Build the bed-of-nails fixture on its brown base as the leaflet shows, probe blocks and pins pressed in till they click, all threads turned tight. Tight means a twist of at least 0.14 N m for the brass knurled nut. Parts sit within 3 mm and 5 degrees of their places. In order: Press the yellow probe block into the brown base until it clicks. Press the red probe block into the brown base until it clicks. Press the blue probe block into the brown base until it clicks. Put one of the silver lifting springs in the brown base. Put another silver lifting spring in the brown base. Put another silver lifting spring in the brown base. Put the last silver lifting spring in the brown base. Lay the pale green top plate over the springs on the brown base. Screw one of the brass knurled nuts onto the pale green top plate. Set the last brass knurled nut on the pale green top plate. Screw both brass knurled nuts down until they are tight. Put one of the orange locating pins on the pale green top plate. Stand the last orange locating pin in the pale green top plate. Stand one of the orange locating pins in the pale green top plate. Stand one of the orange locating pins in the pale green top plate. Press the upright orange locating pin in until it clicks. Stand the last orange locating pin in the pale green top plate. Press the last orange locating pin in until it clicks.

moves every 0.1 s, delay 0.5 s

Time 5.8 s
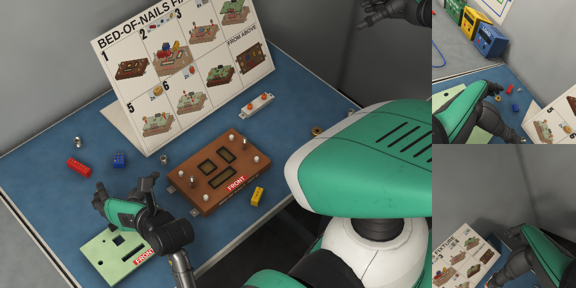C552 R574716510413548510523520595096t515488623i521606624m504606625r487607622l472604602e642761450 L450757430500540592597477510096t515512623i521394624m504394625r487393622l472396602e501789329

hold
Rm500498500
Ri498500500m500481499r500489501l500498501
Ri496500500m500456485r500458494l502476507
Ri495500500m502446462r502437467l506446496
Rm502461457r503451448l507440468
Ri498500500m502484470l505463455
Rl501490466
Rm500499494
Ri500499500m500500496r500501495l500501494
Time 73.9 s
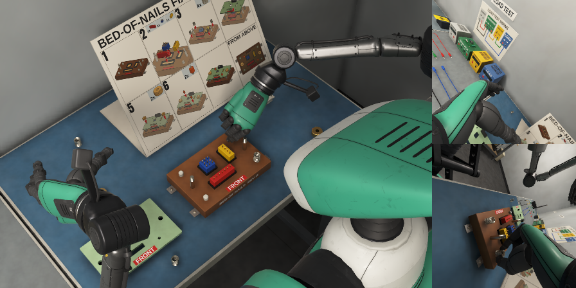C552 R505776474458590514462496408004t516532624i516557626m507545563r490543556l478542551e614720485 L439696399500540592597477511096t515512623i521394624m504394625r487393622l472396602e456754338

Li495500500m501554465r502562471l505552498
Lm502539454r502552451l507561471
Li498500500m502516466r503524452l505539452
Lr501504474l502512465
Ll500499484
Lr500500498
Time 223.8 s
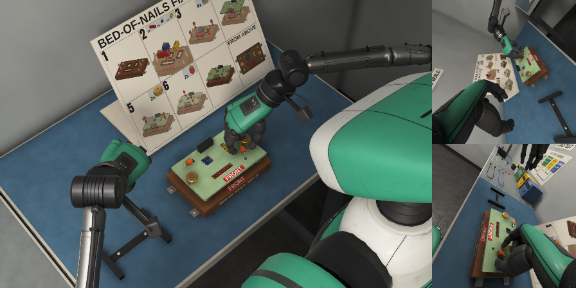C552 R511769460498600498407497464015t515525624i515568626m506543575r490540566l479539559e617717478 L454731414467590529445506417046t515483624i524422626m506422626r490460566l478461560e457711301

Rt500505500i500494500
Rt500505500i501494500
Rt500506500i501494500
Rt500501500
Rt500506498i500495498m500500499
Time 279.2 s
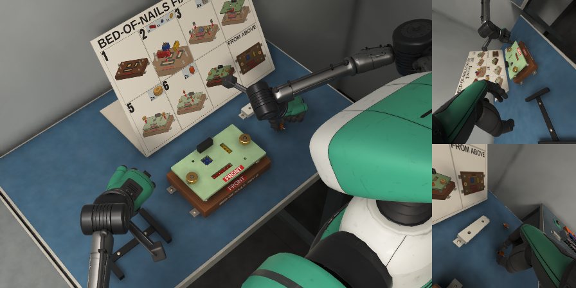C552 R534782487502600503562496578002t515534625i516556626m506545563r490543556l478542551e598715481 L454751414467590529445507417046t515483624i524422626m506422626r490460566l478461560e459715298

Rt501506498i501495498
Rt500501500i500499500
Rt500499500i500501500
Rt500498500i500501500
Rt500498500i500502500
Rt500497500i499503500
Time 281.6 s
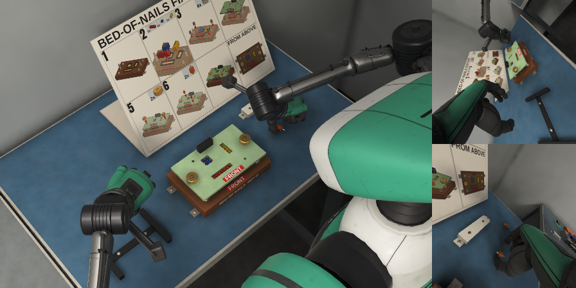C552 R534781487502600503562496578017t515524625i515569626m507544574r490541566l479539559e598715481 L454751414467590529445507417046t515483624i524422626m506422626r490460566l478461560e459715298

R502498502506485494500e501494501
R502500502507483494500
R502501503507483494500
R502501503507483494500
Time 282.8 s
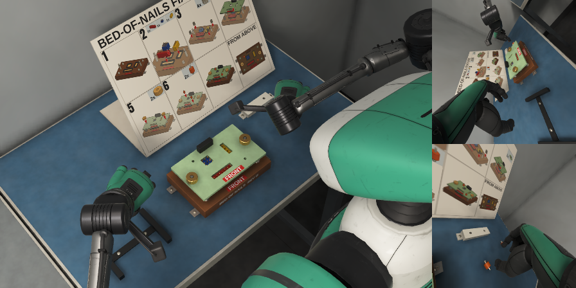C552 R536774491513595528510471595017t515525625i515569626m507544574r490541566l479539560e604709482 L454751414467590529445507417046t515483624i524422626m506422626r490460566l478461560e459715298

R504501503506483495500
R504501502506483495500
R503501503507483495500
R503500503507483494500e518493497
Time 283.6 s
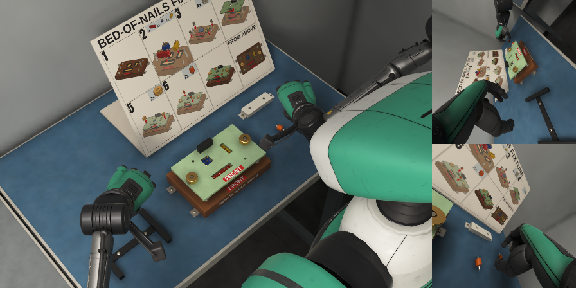C552 R539774494508586551458456580017t515525625i515569626m507544574r490541566l479539560e616706481 L454751414467590529445507417046t515483624i524422626m506422626r490460566l478461560e459715298

R504501504507483494500e528500488
R504501504507483495500e526499487
R504500504507483495500 L500499500
R504501503506483495500
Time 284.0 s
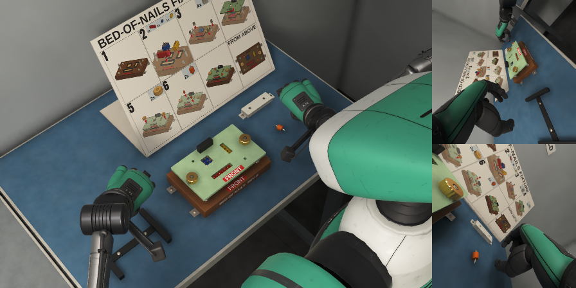C552 R540774496501580560436454562017t515525625i515569626m507544574r490541566l479539560e626705478 L454751414467590529445507417046t515483624i524422626m506422626r490460566l478461560e459715298

R504501504506483495500
R505501504506483494500
R505501504507483494500
R504500505507483495500
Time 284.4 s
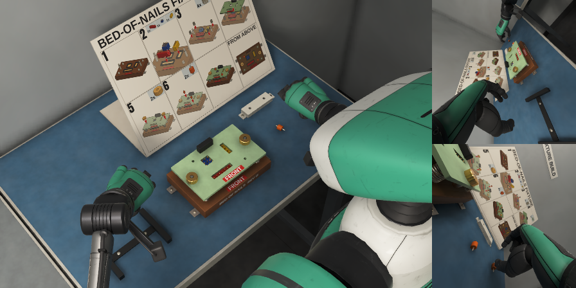C552 R541775497491574567420455539017t515525625i515569626m507544574r490541566l479539560e636704473 L454751414467590529445507417046t515483624i524422626m506422626r490460566l478461560e459715298

R503500505506483495500
R504500504506484495500
R504501504506483494500
R504501504506483494500
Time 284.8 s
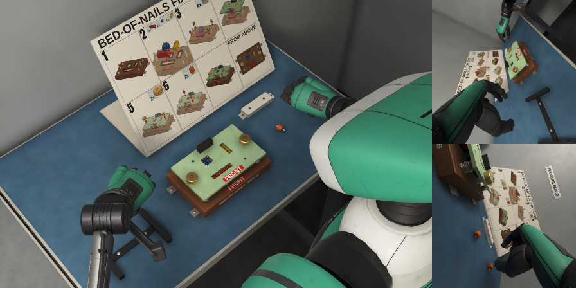C552 R542775499480568570409460513017t515525625i515569626m507544574r490541566l479539560e645703467 L454751414467590529445507417046t515483624i524422626m506422626r490460566l478461560e459715298

R504500505506484495500
R503500505506484495500
R503500504506484495500e502497499
R503500504506486495500e500495501
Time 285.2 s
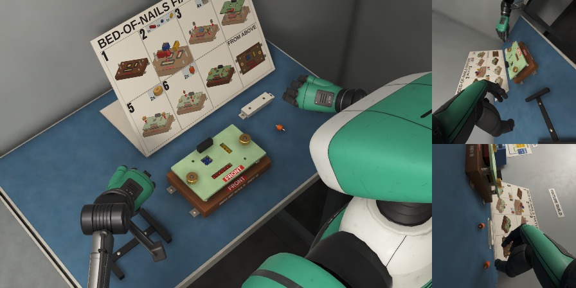C552 R543775501468564570406468486017t515525625i515569626m507544574r490541566l479539560e650701462 L454751414467590529445507417046t515483624i524422626m506422626r490460566l478461560e459715298

R503501503505487495500
R503500503505486496500
R503500503506485495500
R503500504505487495500
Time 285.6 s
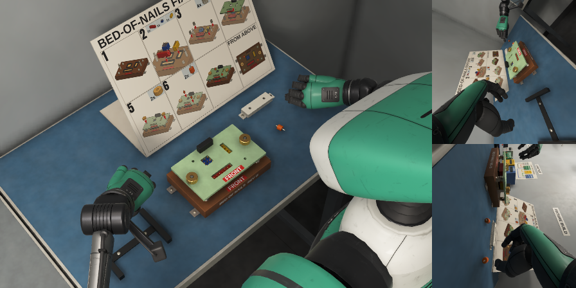C552 R545775503456560566411477462017t515525625i515569626m507544574r490541566l479539560e652700460 L454751414467590529445507417046t515483624i524422626m506422626r490460566l478461560e459715298

R503500503503491496500e494491506 Le500501500
R501500501502493498500e492489507 Le500501500
R500501499502493498500
R499500501503494498500e494494505 Le500500500
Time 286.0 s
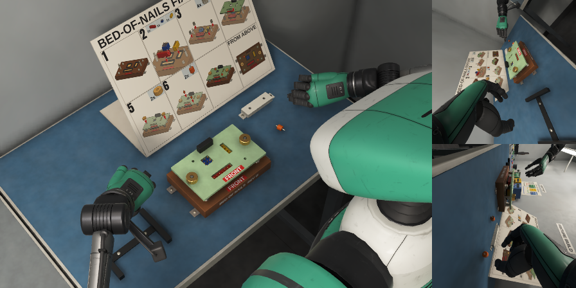C552 R546775504447558562419487443017t515525625i515569626m507544574r490541566l479539560e651698461 L454751414467590529445507417046t515483624i524422626m506422626r490460566l478461560e459715298

R500499502502495498500
R501503500502495498500
R501507501502495499500
R501512501502494499500
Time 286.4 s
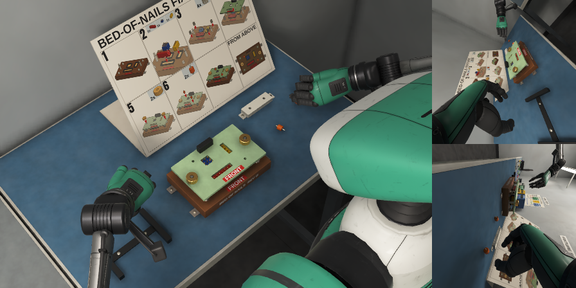C552 R547776505443559557426493433017t515525625i515569626m507544574r490541566l479539560e649695464 L454751414467590529445507417046t515483624i524422626m506422626r490460566l478461560e459715298

R501513501
R500510501501498499500
R500506500
R500504499
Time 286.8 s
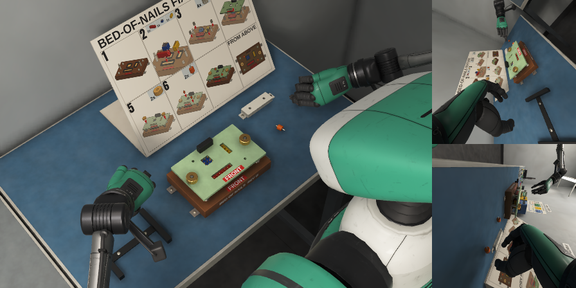C552 R547777505440558555431497428017t515525625i515569626m507544574r490541566l479539560e647694465 L454751414467590529445507417046t515483624i524422626m506422626r490460566l478461560e459715298

hold
R500501500
hold
hold
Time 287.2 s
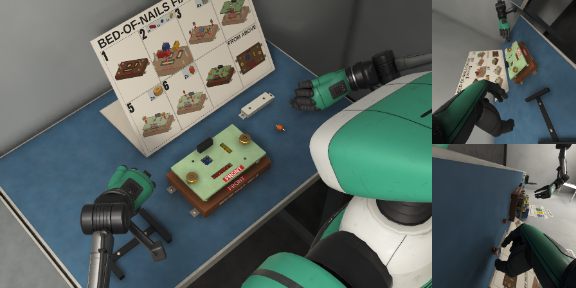C552 R547781506438558553434499425017t515525625i515569626m507544574r490541566l479539560e645696467 L454751414467590529445507417046t515483624i524422626m506422626r490460566l478461560e459715298

hold
hold
hold
hold
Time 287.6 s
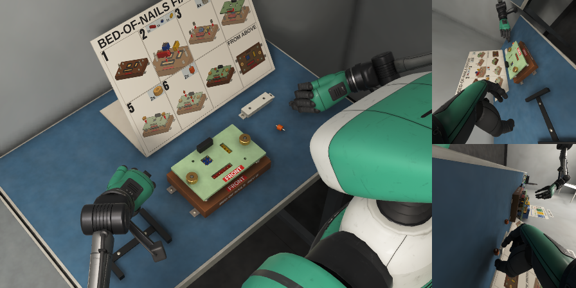C552 R547782506438558553434499425017t515525625i515569626m507544574r490541566l479539560e644696467 L454751414467590529445507417046t515483624i524422626m506422626r490460566l478461560e459715298

R501502499
R502505499499500499500
R502506500
R501505500
R500503500
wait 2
Rt500504499i500495499
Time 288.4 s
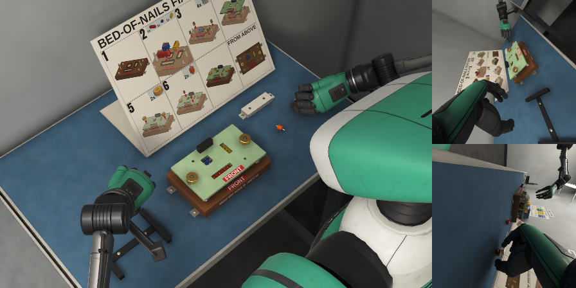C552 R547784505439559553434499425017t515525625i515569626m507544574r490541566l479539560e644697468 L454751414467590529445507417046t515483624i524422626m506422626r490460566l478461560e459715298

Rt500507500i500493500
Rt500506500i500494500
Rt500504500i501494500
Rt500505500i501493500
Rt500505500i501494500
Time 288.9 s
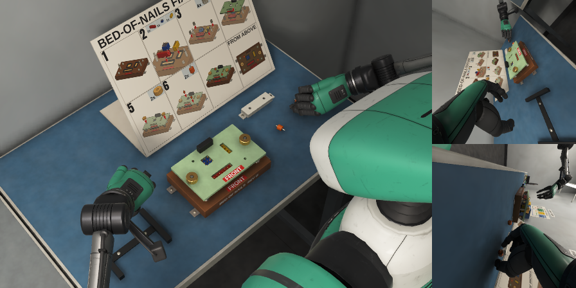C552 R547784505439559553434499425017t515525625i515569626m507544574r490541566l479539560e644697468 L454751414467590529445507417046t515483624i524422626m506422626r490460566l478461560e459715298

Rt500505500i501494500
Rt500503499i500495499
Rt501507497i501491496m500500499r500500498l500500499
Rt501511496i502488495m500500497r500500497l500500497
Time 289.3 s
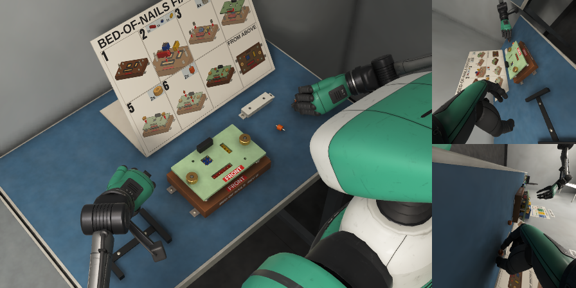C552 R547784505439559553434499425006t515531625i516561626m507544574r490541566l479539560e644697468 L454751414467590529445507417046t515483624i524422626m506422626r490460566l478461560e459715298

Rt501508497i501493497r500500497
Rt501505499i501496499m500500497r500500497l501500497
Rm500500497r500500497
Rm500500497l500501498
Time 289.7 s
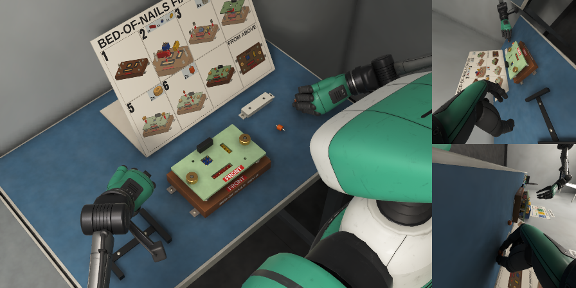C552 R547784505439559553434499425002t515533625i516557626m507544574r490541566l479539559e644697468 L454751414467590529445507417046t515483624i524422626m506422626r490460566l478461560e459715298

Rr500501498
hold
Re497496502 Le500500500
hold
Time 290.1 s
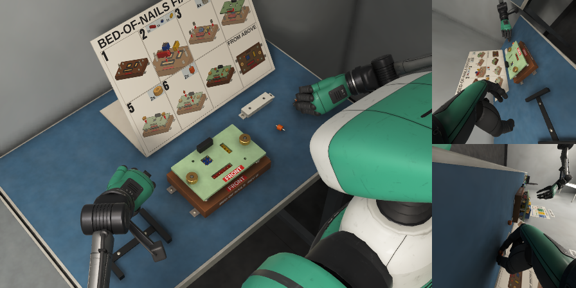C552 R547784505439559553434499425002t515533624i516557626m507544570r490541562l479539556e644697468 L454751414467590529445507417046t515483624i524422626m506422626r490460566l478461560e459715298

Re495492505
Rt500506498e493491506
R499500499e491490506
Rt501507498i501494498e489489507
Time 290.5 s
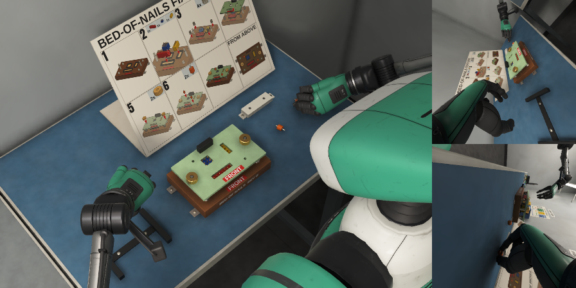C552 R547784505439559553434499425002t515533625i516557626m507544568r490541560l479540554e643697468 L454751414467590529445507417046t515483624i524422626m506422626r490460566l478461560e459715298

Rm500500499r500500499l500500499e489488506
Rt501507498e486486507
R499500500m500500498e483486508
Rt501508498i501493498r499501499e482487508
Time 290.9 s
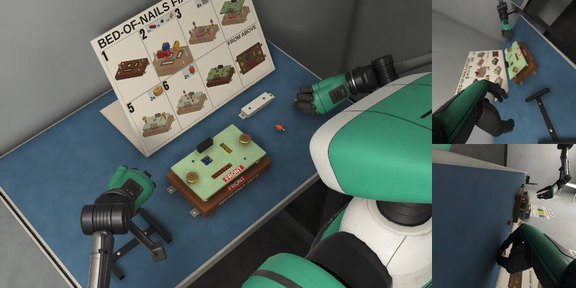C552 R548784505439559553434499425002t515533624i516557626m507544568r490541560l479540554e641693470 L454751414467590529445507417046t515483624i524422626m506422626r490460566l478461560e459715298

R499499500l500501499e482487507
R499488499m500500499r500501498e487480502
R497476498498501501500i501492497
R490470494494505501500t501505499i500495498
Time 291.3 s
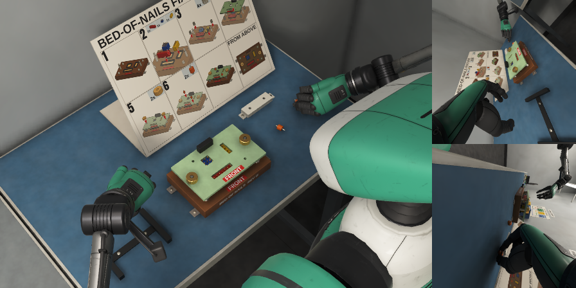C552 R547784505439559553434499425002t515533624i516557626m507544567r490541559l478540554e635687473 L454751414467590529445507417046t515483624i524422626m506422626r490460566l478461560e459715298

R484473488489509501500m500500501r500499501l501499501
R481478485486511501500m500500502r500499502
R481483485485512501500
R481485485485512501500
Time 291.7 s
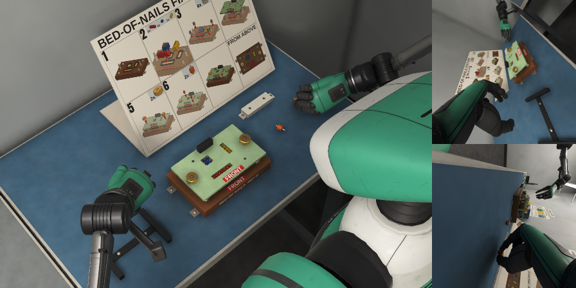C552 R547779505439559553433498425002t515534624i516557626m507544565r490542558l478541553e629679474 L454751414467590529445507417046t515483624i524422626m506422626r490460566l478461560e459715298

R481485485485512501500
R481485485485512502500
R481485486485512502500
R482486487486511501500
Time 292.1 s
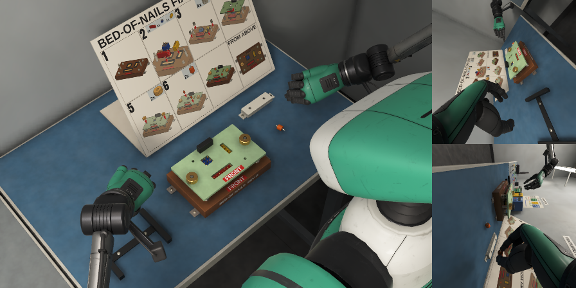C552 R539770500446568550423484438002t516533625i516557626m507544567r490541559l479540553e630673472 L454751413467590529445507417046t515483624i524422626m506422626r490460566l478461560e459715298

R483486487487510501500e506511500
R483486486486510502500
R482487485486511501500
R480487484485512501500
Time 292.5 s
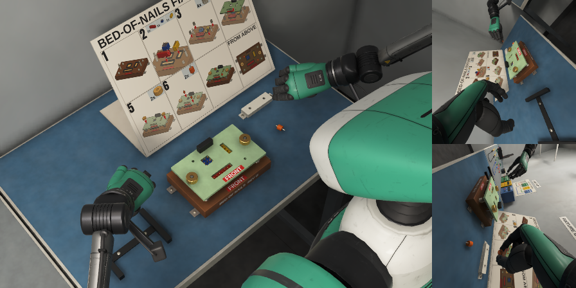C552 R531764493453577543414471458002t516533625i516557626m507544567r490541559l479540554e634676471 L454751414467590529445507417046t515483624i524422626m506422626r490460566l478461560e459715298

R480487485485513501500t500506498r500500501l500500501
R481489486484513501500t500507498i501494498
R481492485484512501500t500506498r500500499
R481494485485512502500t500505499r500500499
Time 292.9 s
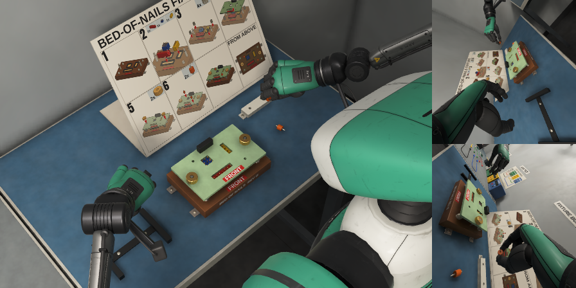C552 R524759487458584533410463479002t516533625i516557626m507544567r490541559l479540554e631673472 L455751414467590529445506417046t515483624i524422626m506422626r490460566l478461560e459715298

R481497485485512502500i501495499
R481500485485512501500e479499503
R481502485485512501500r500500501e484506506
R482503486485513501500i501494498e486511508
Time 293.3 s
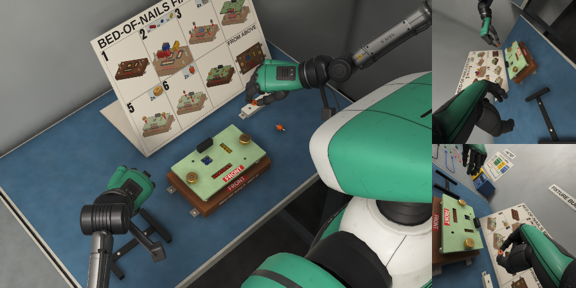C552 R516754480462590520408460505002t515534624i516557625m507544567r490541560l478540554e617662472 L454751414467590529445507417046t515483624i524422626m506422626r490460566l478461560e459715298

R482503486485513501500t501507498i501493498e484510507
R482504486485512501500t501508498i501492498m500500499r499500499l500500499e484511507
R481504485484512502500t501507498i501494498r499501498e484512507
R481503486484512502500t501508498i501493498m500500498l500501498e485514507
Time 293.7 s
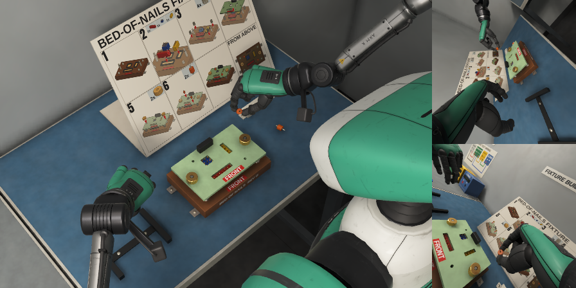C552 R507754474463593507412462530002t515534625i516557626m507544567r490541560l478540554e607661473 L454751413467590529445507417046t515483624i524422626m506422626r490460566l478461560e459715298

R482504485485512501500i501492497r500501498e483513506
R482504485485512501500t500510497i501491497m500501498
R482504485485512501500t500506498i501494498
R482504485485512502500t500507498i501493498e483516504
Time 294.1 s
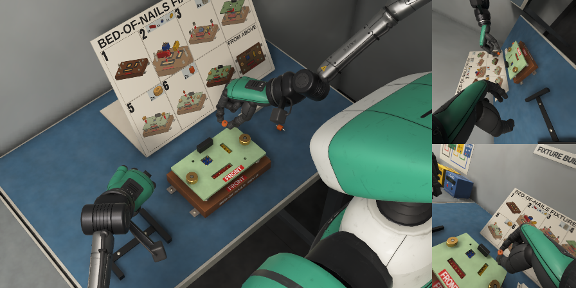C552 R499756467461592493421470553002t515534624i516557626m507544566r490542559l478540554e600666476 L454751414467590529445507417046t515483624i524422626m506422626r490460566l478461560e459715298

R482504485485512502500e486517505
R484508488487511501500t501509497i501492497e483517503
R488514491490508501500t501508498i501493498l501500499
R493517493494505501500t501506498i501494498
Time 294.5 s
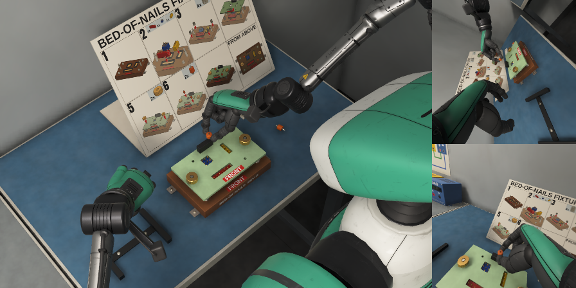C552 R491758460458588480432484572002t515534624i516557626m507545564r490542557l478541552e592670478 L454751414467590529445507417046t515483624i524422626m506422626r490460566l478461560e459715298

R497513497497502500500t501505499i501495499m500499501r500500501l501500501
R499507500i501495498m500499502r500499502l500499502
R501504500m500499503
hold
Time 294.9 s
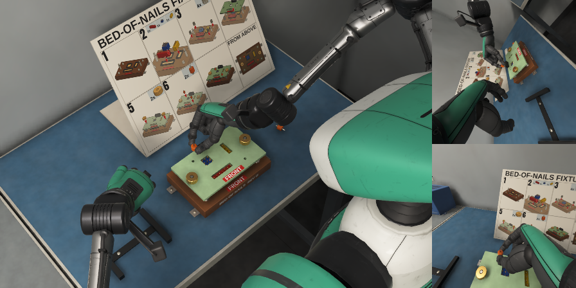C552 R484762455452583471445497583002t515534624i516557626m507545564r490542557l478541552e585678479 L454751414467590529445507417046t515483624i524422626m506422626r490460566l478461560e459715298

hold
hold
hold
hold
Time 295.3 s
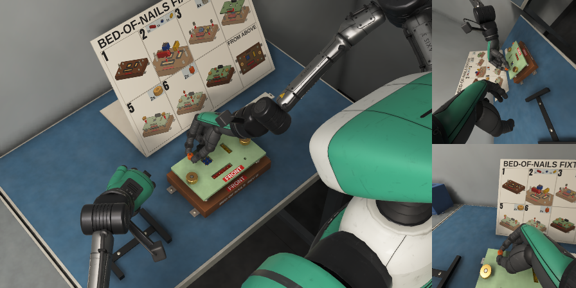C552 R483766454452582470446500584002t515533625i516557626m507544566r490542559l478541554e583681480 L454751414467590529445507417046t515483624i524422626m506422626r490460566l478461560e459715298

hold
R501502503
R503504506499500499500
R503505505
R501504502
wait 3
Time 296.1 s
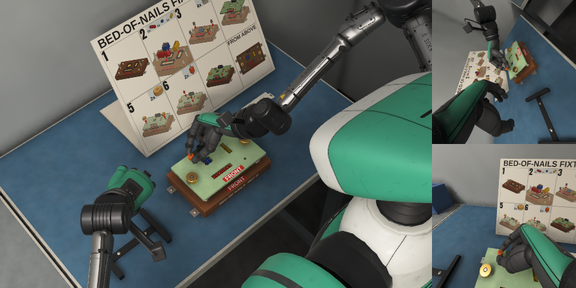C552 R484766455452582470446500584002t515534625i516557625m507544567r490541559l478540554e584681480 L454751414467590529445507417046t515483624i524422626m506422626r490460566l478461560e459715298

hold
hold
R500501499
R500501498
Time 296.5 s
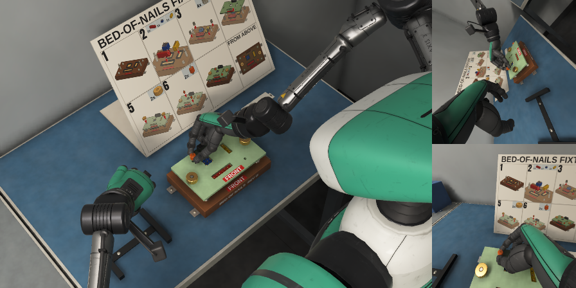C552 R484768456452582469446501584002t515534625i516557625m507544567r490541559l478540554e584682480 L454751414467590529445507417046t515483624i524422626m506422626r490460566l478461560e459715298

R500502499e497498499
hold
R500501500
hold
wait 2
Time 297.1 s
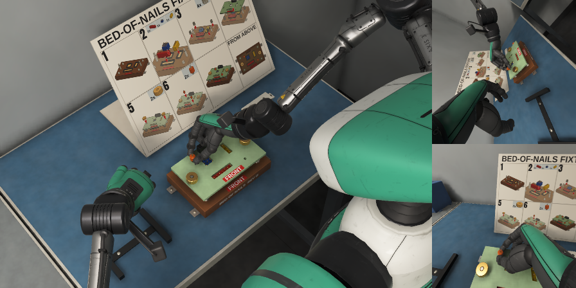C552 R484768455452582469446501584002t515534625i516557625m507544567r490541559l478540554e583682480 L454751414467590529445507417046t515483624i524422626m506422626r490460566l478461560e459715298

hold
hold
hold
hold
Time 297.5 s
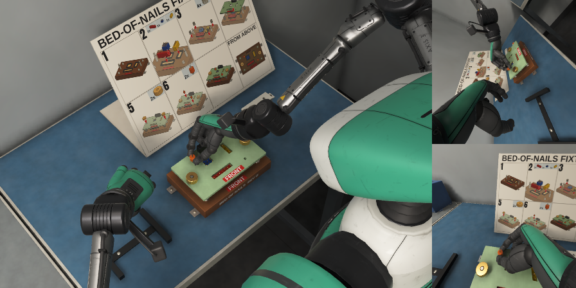C552 R484769455452582469446501584002t515534625i516557625m507544567r490541559l478540554e583682480 L454751414467590529445507417046t515483624i524422626m506422626r490460566l478461560e459715298

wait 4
R500499500
hold
R501499500
hold
R500499500
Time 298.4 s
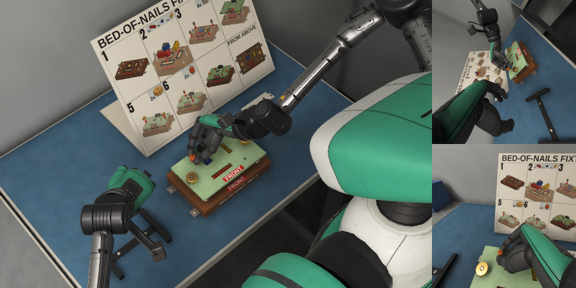C552 R484769455452582469446501584002t515534625i516557625m507544567r490541559l478540554e583682480 L454751414467590529445507417046t515483624i524422626m506422626r490460566l478461560e459715298

hold
hold
Rt500503499i500498499
Rt500501500i500500501
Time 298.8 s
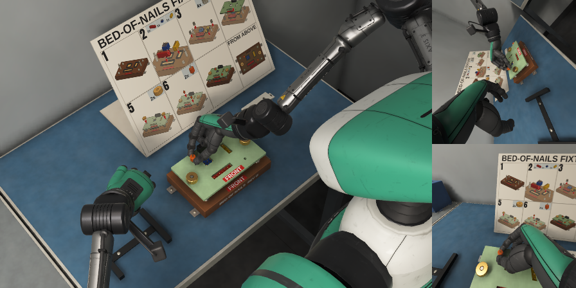C552 R485768455452582469446501584002t515534625i516557625m507544567r490541559l478540554e583681480 L454751414467590529445507417046t515483624i524422626m506422626r490460566l478461560e459715298

Rt500499500i500501500
Rt500498500i500501500
Rt500497500i500502499
Rt500497500i500503500
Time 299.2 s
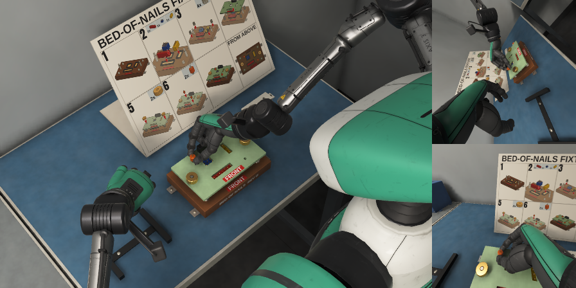C552 R485768455452582469446501584002t515534625i516558625m507544567r490541559l478540554e583681480 L454751414467590529445507417046t515483624i524422626m506422626r490460566l478461560e459715298

Rt500494500i499507500m500500502r500500502l500500502
Rt500496500m500499504
Rr500500502
Rm499499503r500500502l500500502
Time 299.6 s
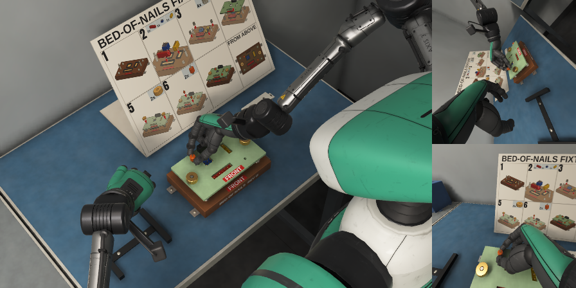C552 R484768455452582469446501584005t515531625i516559626m507544567r490541559l478540554e583681480 L454751414467590529445507417046t515483624i524422626m506422626r490460566l478461560e459715298

Rm499500502r500500502
Rm500500502r500500502
Rm500501502r500500502l501500502
Rr500500502
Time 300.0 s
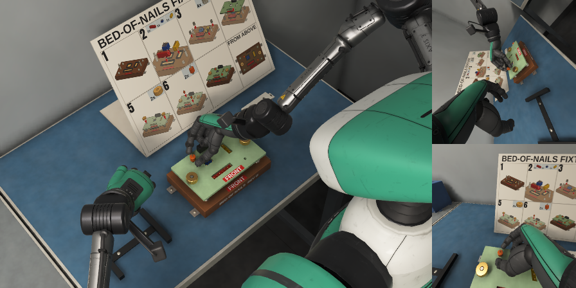C552 R484768455452582469446501584013t515527625i515566626m507543571r490541561l478540556e583681480 L454751414467590529445507417046t515483624i524422626m506422626r490460566l478461560e459715298

hold
Rr500499501l500499501
Rr500499501
R500497500
R500493500501498499500l501500500
R499490500502495499500
R499490499505492498500
R498491499506490497500
R498494499506489497500e501493498
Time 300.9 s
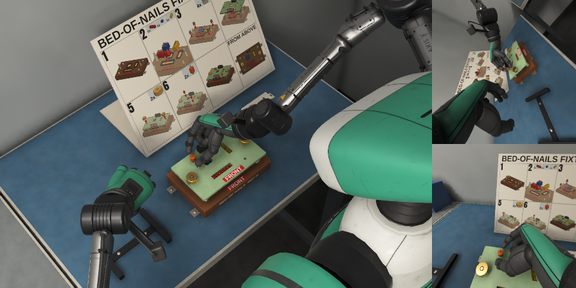C552 R484768455452582469446501584014t515526625i515567626m506544574r490540566l478539559e583681480 L454751414467590529445507417046t515483624i524422626m506422626r490460566l478461560e459715298

R498497499506489498500e502498500
R499499500506489498500
R499498500506489498500
R499499499506489497500
